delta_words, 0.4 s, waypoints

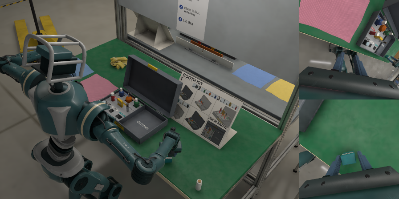R 116 1243 999, -2 96 28, 100 0 7, 50. L -473 1110 1504, 41 88 -24, 77 -47 -43, 30. Base. Camera 2094, 1 65 76, 100 -1 0

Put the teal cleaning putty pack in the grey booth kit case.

R right 0 close 8 B500500500
